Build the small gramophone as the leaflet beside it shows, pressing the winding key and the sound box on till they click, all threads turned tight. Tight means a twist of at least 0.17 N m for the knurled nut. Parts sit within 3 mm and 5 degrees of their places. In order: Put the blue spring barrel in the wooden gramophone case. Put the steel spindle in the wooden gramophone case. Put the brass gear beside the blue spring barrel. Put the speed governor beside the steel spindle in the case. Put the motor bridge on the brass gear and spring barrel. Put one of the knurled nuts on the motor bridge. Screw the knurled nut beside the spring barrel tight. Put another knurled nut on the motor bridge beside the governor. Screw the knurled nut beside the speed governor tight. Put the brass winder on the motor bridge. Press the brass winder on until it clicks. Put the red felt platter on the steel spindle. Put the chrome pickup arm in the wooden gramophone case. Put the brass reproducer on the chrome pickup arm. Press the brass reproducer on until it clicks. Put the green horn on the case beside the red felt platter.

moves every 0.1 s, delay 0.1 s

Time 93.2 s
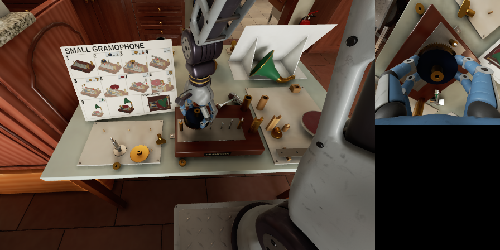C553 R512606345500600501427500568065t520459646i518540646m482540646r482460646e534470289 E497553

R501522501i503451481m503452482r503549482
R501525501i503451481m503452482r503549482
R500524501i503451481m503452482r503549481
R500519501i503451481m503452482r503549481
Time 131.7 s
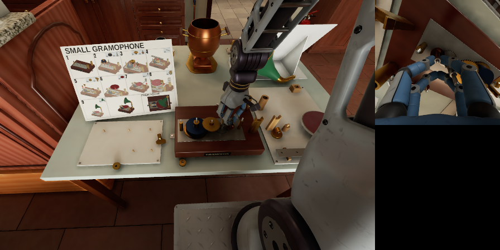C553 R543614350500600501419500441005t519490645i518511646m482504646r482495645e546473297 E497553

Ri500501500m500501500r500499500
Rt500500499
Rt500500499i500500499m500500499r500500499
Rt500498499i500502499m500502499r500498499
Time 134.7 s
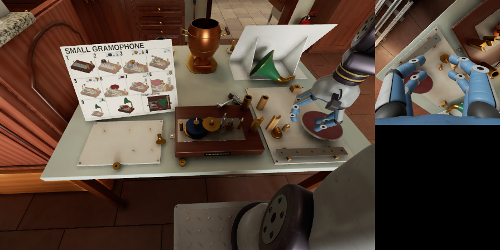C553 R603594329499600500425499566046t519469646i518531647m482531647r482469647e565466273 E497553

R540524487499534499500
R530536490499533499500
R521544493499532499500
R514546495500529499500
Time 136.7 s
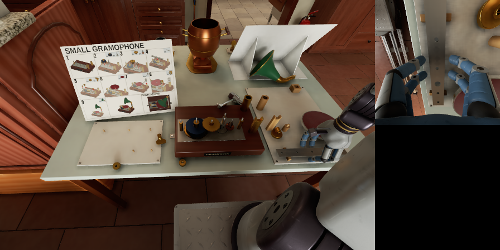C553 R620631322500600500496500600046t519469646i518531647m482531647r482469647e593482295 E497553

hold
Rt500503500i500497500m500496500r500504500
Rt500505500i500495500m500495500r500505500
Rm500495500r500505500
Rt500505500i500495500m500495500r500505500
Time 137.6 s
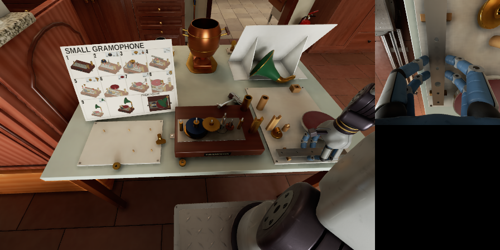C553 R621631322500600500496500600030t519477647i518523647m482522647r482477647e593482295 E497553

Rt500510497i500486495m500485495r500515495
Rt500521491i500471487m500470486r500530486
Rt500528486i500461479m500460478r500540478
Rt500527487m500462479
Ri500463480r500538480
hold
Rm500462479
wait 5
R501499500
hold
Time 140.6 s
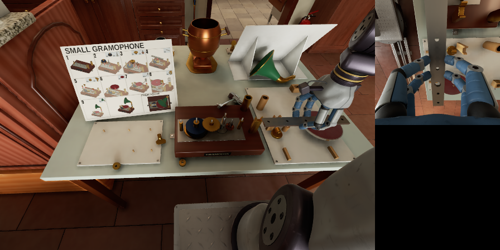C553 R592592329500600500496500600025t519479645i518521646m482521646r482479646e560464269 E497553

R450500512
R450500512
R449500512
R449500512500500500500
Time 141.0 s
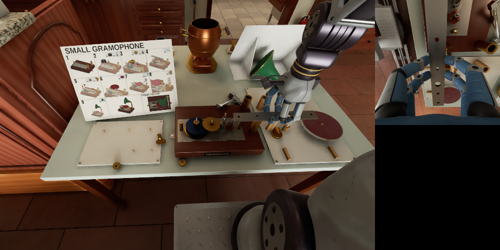C553 R567592335500600500496500600025t519479645i518521646m482521646r482479646e553464268 E497553

R450500513
R450500513
R449501513
R450503512
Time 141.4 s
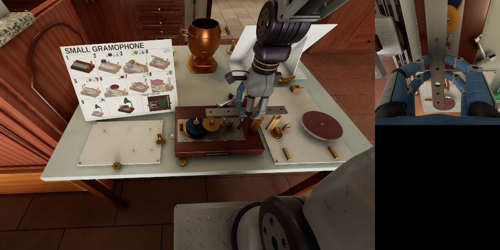C553 R548592339501600500496500600025t519479645i518521646m482521646r482479646e550464270 E497553

R454507512
R461510510
R472510508
R484508504
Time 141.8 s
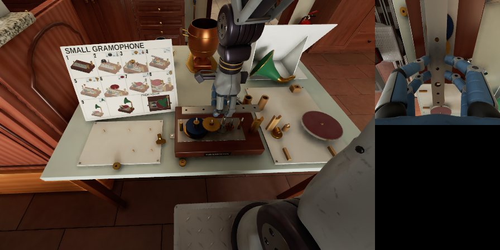C553 R529595344501600500496500600025t519479645i518521646m482521646r482479646e544466277 E497553

R493505502
hold
hold
hold
R500500500
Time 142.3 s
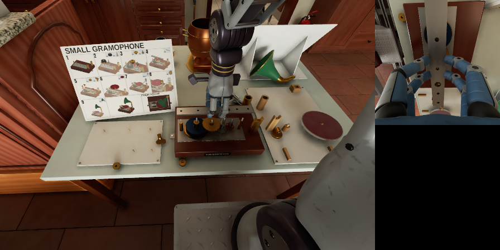C553 R526597344500600500496500600025t519479645i518521646m482521646r482479646e542467281 E497553

R499502501500499501500
R499504502
R499505502
R499504501
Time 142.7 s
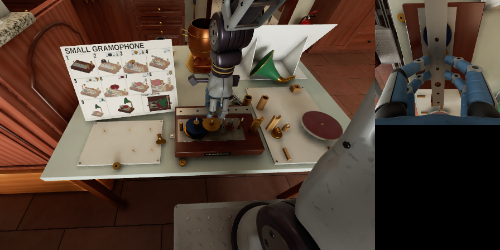C553 R526599345499600500495500600025t519479645i518521646m482521646r482479646e542467283 E497553

R500504500
R500504500
R500505500
R500505500
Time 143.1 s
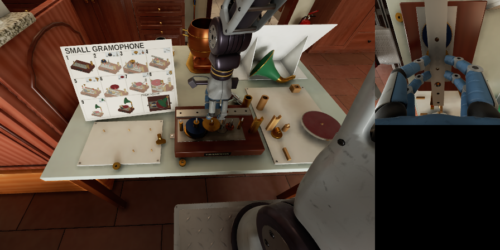C553 R526601345499600500495500600025t519479645i518521646m482521646r482479646e541468285 E497553

R500505500
R500505500
R500505500
R500504500
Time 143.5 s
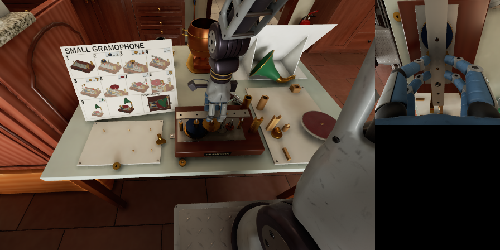C553 R526604345499600500495500600025t519479645i518521646m482521646r482479646e541469286 E497553

R500504500
R500505500
R500505500
R500504500
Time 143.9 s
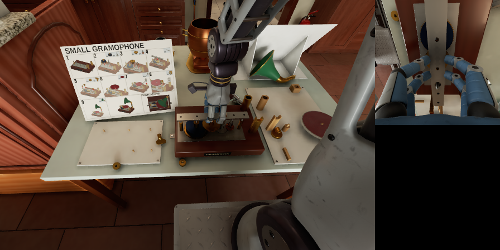C553 R526607345499600500495500600025t519479645i518521646m482521646r482479646e540470289 E497553

R500504500
R500505500
R500505500
R500505500
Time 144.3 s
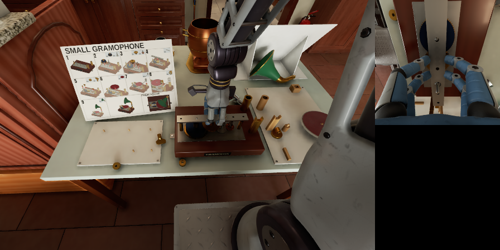C553 R526609345499600500495500600025t519479645i518521646m482520646r482479646e540470291 E497553

R500505500
R500505500t499525488
R500504500
R500504500
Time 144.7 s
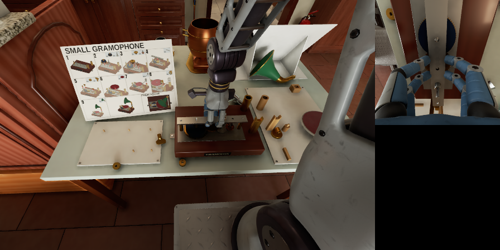C553 R526611345499600500495500600025t518479645i518521646m482520646r482479646e539471292 E497553

R500504500
hold
R500499500
hold
hold
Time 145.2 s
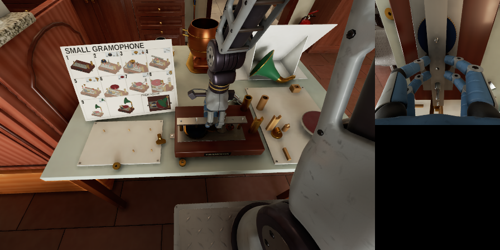C553 R526612345499600500495500600026t518479646i518521646m482520646r482479646e539472293 E497553

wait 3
R501500500t500517494i500474489m500474489r500526489
Rt500504499i500493498m500493498r500507498
Rt500499500i500500501m500500501r500500501
Ri500501500m500501500r500499500
R500501500t500500499
Rt500500499i500500499m500500499r500500499
Rt500497500i500503500m500503500r500498500
Rt500496500i500504500m500504500r500496500
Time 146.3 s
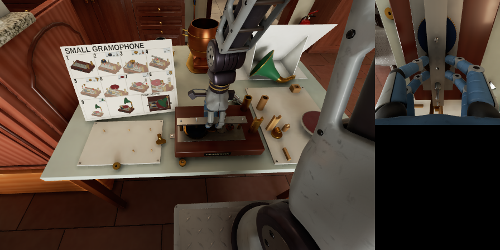C553 R526612345499600500495500600031t518476645i518523646m482523646r482476646e539472293 E497553

hold
Rt500499500i500503500m500503500
Rt500499501m500502500
Rm500502500r500499500
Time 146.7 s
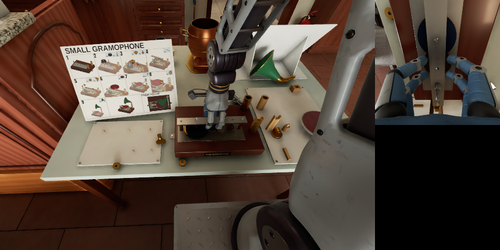C553 R526612345499600500495500600039t518473646i518527646m482527646r482472646e539472294 E497553

Ri500501500
Rt500499500
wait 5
R500495500
R500488500
R500476500
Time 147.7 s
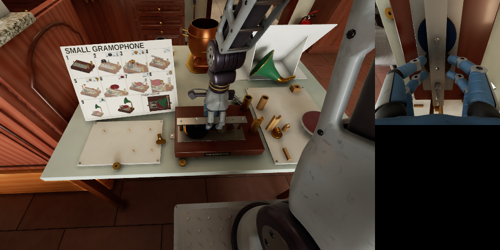C553 R526611345499600500495500600041t518471646i518528646m482528646r482472646e540471291 E497553

R500467501t500501500i500499500m500499500r500501500
R500462501t500502500i500497500m500496500r500504500
R500464500t500512497i500484496m500483495r500517495
R500472500t500502500i500499500m500499500r500501500
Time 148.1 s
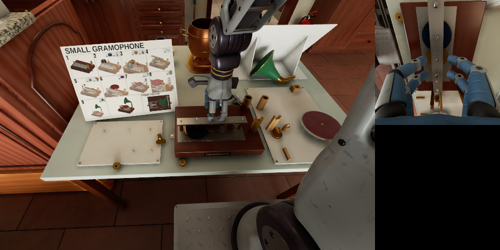C553 R526599345499600500495500600039t518472646i518527646m482527646r482473646e542467282 E497553

R500483500i500502501
R500492500
hold
hold
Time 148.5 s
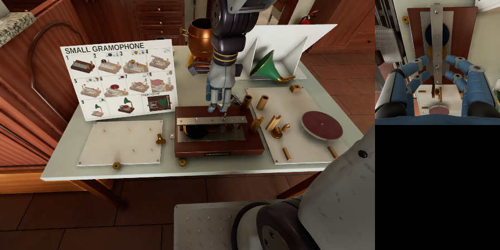C553 R526590345499600500495500600034t518475646i518525646m482525646r482475646e544465276 E497553

hold
B500498502
B500491507
B499482514
B499472521
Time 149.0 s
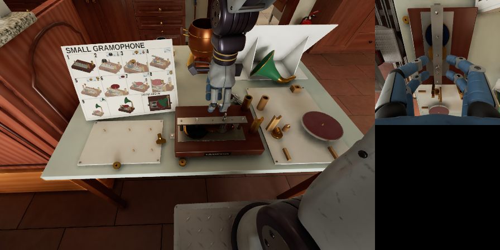C553 R526590345499600500495500600035t518474646i518525646m482526646r482474646e544465276 E497553

B500463528
B498454534
B496447540
B494441544
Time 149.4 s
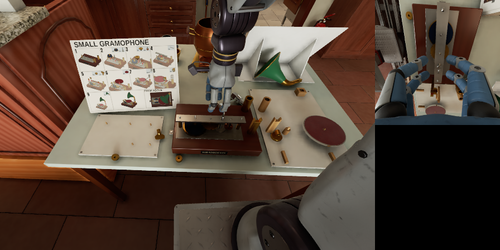C553 R526590345499600500495500600035t518474646i518525646m482526646r482474646e545465276 E497553

B492437548
B490435550
B486434551
B483434551
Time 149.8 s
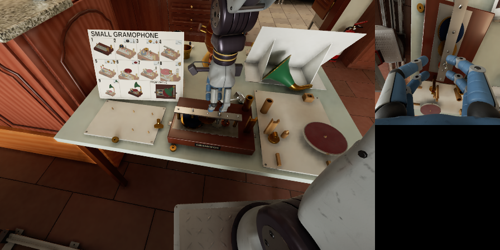C553 R526590345499600500495500600035t518474646i518525646m482526646r482474646e545465275 E497553

B482436549
B481440547
B480445544
B480451540
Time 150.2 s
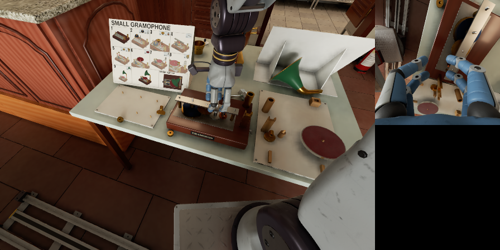C553 R526590345499600500495500600035t518474646i518525646m482526646r482474646e545465275 E497553

B481458535
B483466529
B487475522
B491483515
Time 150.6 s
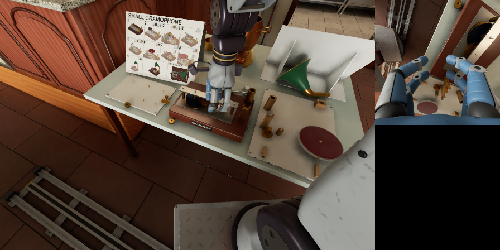C553 R526590345499600500495500600035t518474646i518525646m482526646r482474646e544465275 E497553

B495492508
hold
hold
hold
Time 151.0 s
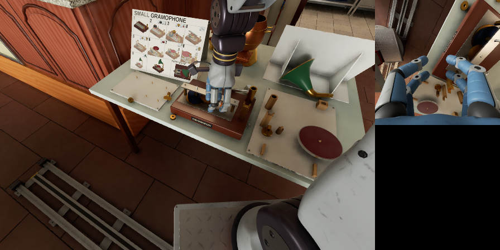C553 R526590345499600500495500600035t518474646i518525646m482526646r482474646e544465276 E497553

hold
R500500500500501500500
R497503501500504500500
R493506503500508500500
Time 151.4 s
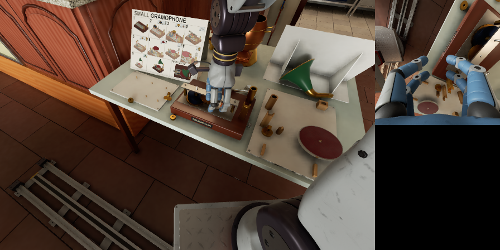C553 R526590345499600500497500600035t518474646i518525646m482526646r482474646e544465276 E497553

R487512506500516500500
R482516509500524500500
R478521511500530500500
R476523511500533499500
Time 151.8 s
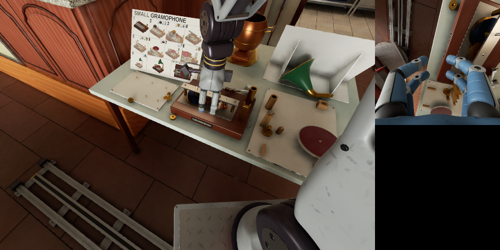C553 R518597349499600500531500595035t518474646i518525646m482526646r482474646e539468285 E497553

R475523512500534499500
R475523512500534500500
R475523512500534500500
R476524511500534500500
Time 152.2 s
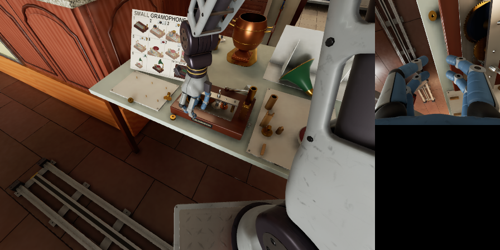C553 R509606353500600500569500573035t518474646i518525646m482526646r482474646e533472293 E497553

R475523511501534500500
R475523512501534500500
R475523512500534500500
R476523512500533500500
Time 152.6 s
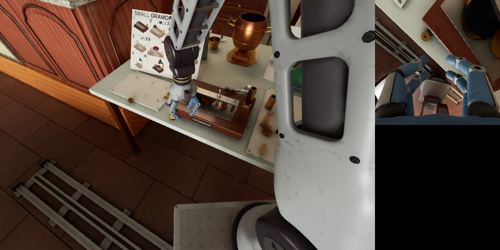C553 R496618359500600500597500523035t518474646i518525646m482526646r482474646e523482306 E497553

R477521511500531500500
R480519510501528500500
R485513507501520500500
R491508504500512500500
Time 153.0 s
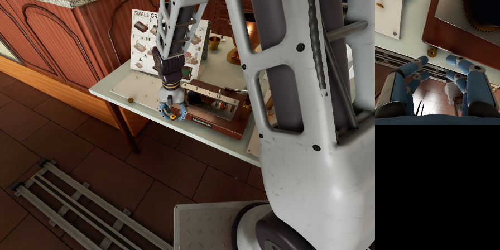C553 R488625363500600500599500486035t518474646i518525646m482526646r482474646e517487312 E497553

R496504502500506500500
hold
hold
R499506499500499501500
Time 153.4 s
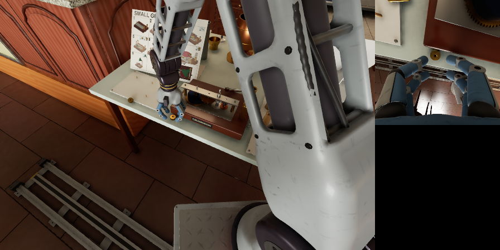C553 R487627364500600500598500478035t518474646i518525646m482526646r482474646e515490313 E497553

R497512499
R497515500
R498514500
R500509500
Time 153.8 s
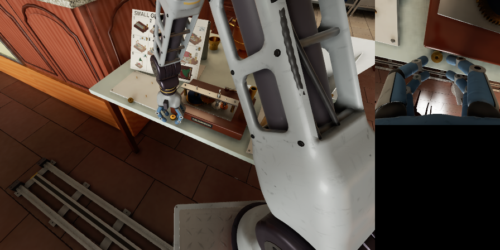C553 R486632364500600500598500479035t518474646i518525646m482526646r482474646e513493316 E497553

R500503500
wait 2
R500501500
R500503500
R500504500
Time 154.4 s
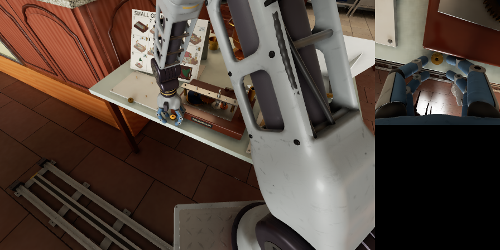C553 R486633364499600500598501479035t518474646i518525646m482526646r482474646e513493317 E497553

R500505500
R500505500
R500500500
hold
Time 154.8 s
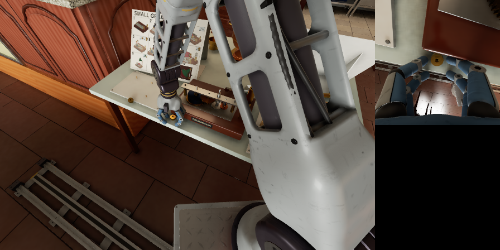C553 R486634364500600500598500479035t518474646i518526646m482526646r482474646e512494317 E497553

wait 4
R500500500
Rt500501500i500499500m500499500r500501500
Rt500504500i500496500m500496500r500504500
Ri500495500
Rt500504500m500496500r500504500
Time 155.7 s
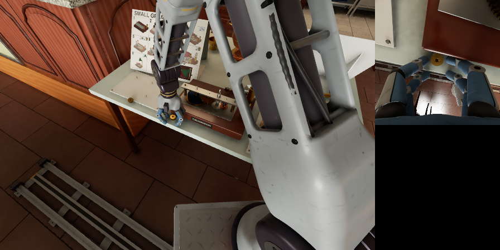C553 R486634364500600500598500479030t518477646i518523646m482523646r482477646e512494317 E497553

Rt500504500i500496500m500496500r500504500
Rt500504500i500496500m500496500r500504500
Rt500504500i500496500m500496500r500504500
Rt500502500i500495500m500496500r500504500
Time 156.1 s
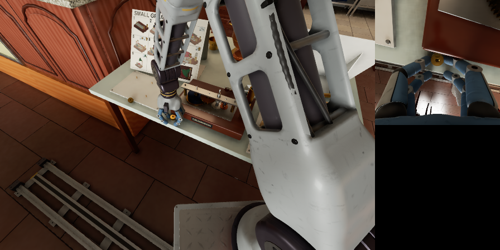C553 R486634364500600500598501479022t518481646i518519647m482519646r482481646e512494317 E497553

Rt500499500i500501500m500496500r500504500
R500500500i500501500m500496500r500504500
Rm500496500r500504500
Rm500496500r500504500
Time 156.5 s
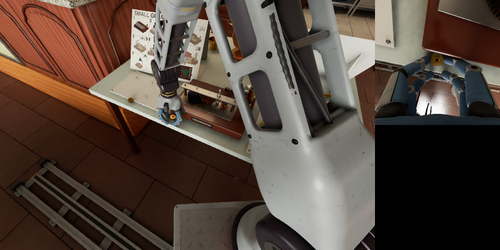C553 R486634364500600500598500479024t518480647i518520647m482515646r482485646e512494317 E497553

Rm500496500r500504500
Rm500496500r500504500
Rm500496500r500505500
Rm500496500r500505500
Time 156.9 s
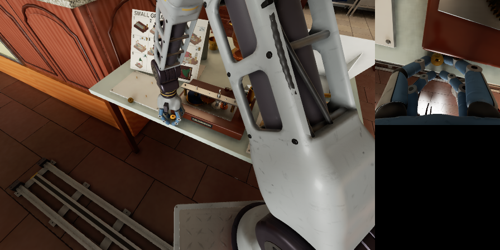C553 R486634364500600500598501479024t518480647i518520647m482510646r482490646e512494317 E497553

Rm500496500r500505500
Rm500495500r500504500
Rt500503500i500495499m500497499r500503499
Rt500509497i500487495m500489494r500511494
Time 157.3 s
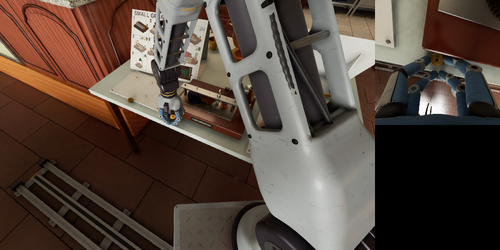C553 R486634364499600500598501479023t518481647i518520647m482507647r482494647e512494317 E497553

Rt500515495i500479492m500481490r500519490
Rt500515494i500479491m500480489r500521489
Rt500515494r500520489
hold
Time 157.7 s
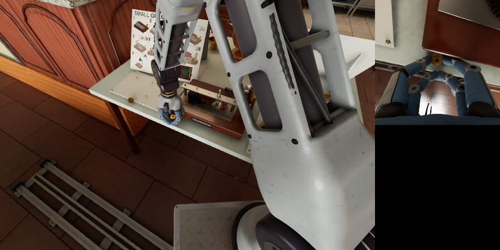C553 R486634364499600500598501479018t518483646i518517646m482506646r482495646e512494317 E497553

hold
R500493500i500479492
R500485500
R500473501
R500464502
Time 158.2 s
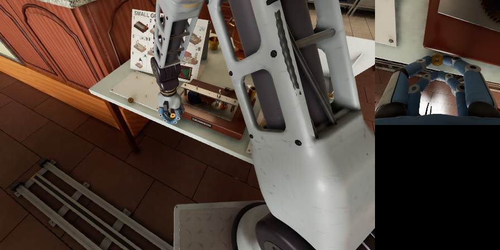C553 R486630364499600500598501479018t518483646i518517646m482506646r482495646e514490314 E497553

R501454503
R503450506
R506450514
R511456523
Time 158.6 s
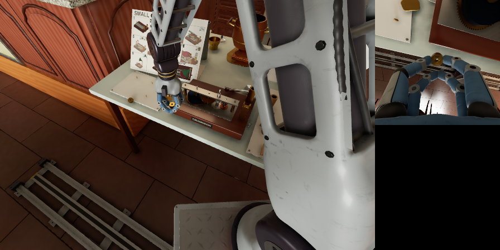C553 R486612365499600500598501479018t518483646i518517646m482506646r482495646e519483307 E497553

R518471534
R522486542500501500500
R523500544
R520507540
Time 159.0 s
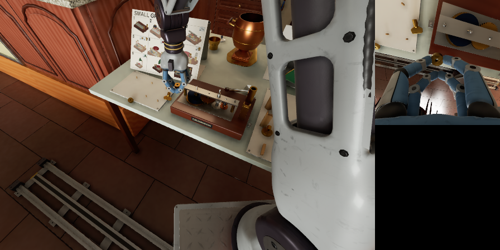C553 R495599381499600500598501478018t518483646i518517646m482506646r482495646e526484311 E497553

R514512527
R507512513
R502507504
hold
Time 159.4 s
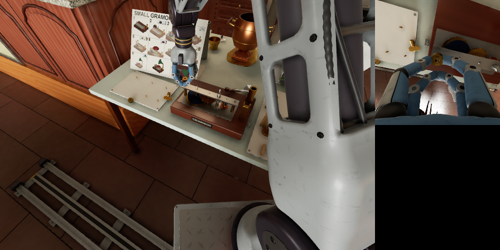C553 R500603391499600500598500478018t518483646i518517646m482506646r482495646e526489317 E497553

hold
hold
R500501500
R500503500
R500505500
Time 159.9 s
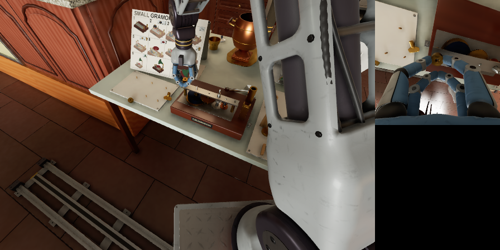C553 R500604391500600500598500478018t518483646i518517646m482506646r482495646e526489317 E497553

R499505500
R499505500
R500506500
R500506500
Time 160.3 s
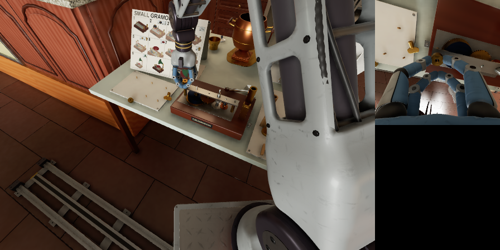C553 R500606391500600500598500478018t518483646i518517646m482506646r482495646e526490318 E497553

R500506500
R500505500
R500505500
R500504500
